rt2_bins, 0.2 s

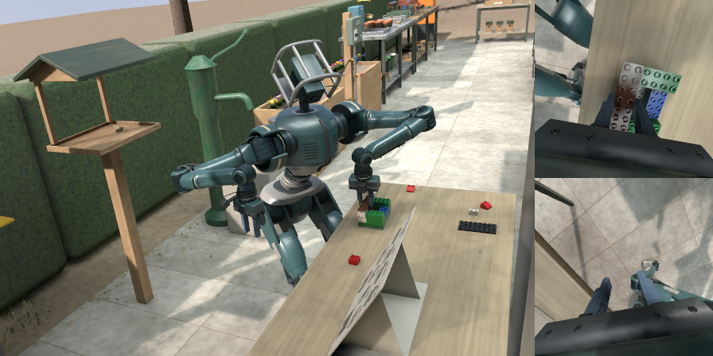R 235 -425 136, 1 0 -100, -99 -14 -1, 46. L 278 75 81, -10 16 -98, 88 48 -1, 31. Base. Camera 1502 -1143 917, -78 50 -38, 57 82 -10

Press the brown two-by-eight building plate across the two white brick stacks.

0 128 128 128 128 128 128 149 126 130 126 122 124 128 255 128 128 128
